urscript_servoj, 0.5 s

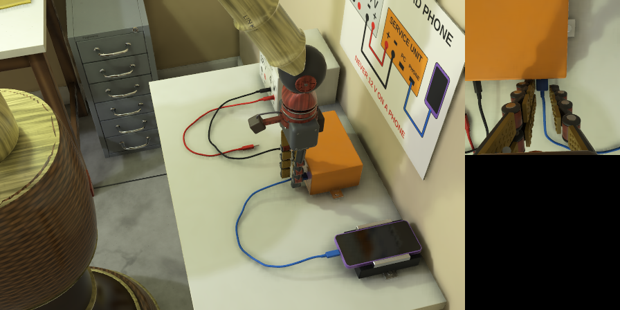R joints 16 32 29 86 0 33 -10, 606 -167 49, 0 0 -100, -11 -99 0, 20. Torso joints 260. Camera 263 -816 921, 21 64 -74, 94 -35 -3
servoj([0.2830, 0.5614, 0.4994, 1.5049, -0.0014, 0.5729, -0.1722])
rq_move(217)
set_torso([0.260])

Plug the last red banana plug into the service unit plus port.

servoj([0.2667, 0.4954, 0.5081, 1.5620, 0.0093, 0.5659, -0.1640])
